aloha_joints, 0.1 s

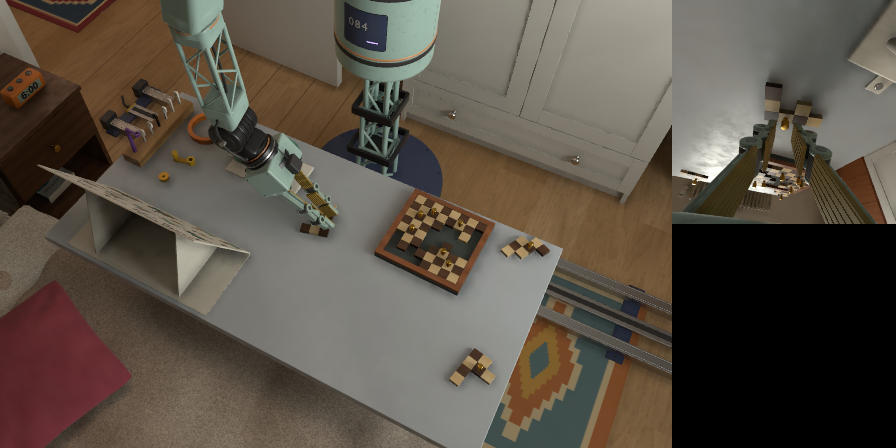R joints 6 69 118 -102 -34 -11, 587 125 44, -15 57 -81, -97 -25 0, 27. Torso joints 346. Camera 1377 594 1350, -49 -28 -83, -47 88 -1
[0.113, 1.197, 2.059, -1.785, -0.600, -0.187, 0.15, 0.346]

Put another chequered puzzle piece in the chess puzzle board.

[0.112, 1.200, 2.061, -1.771, -0.596, -0.201, 0.15, 0.346]
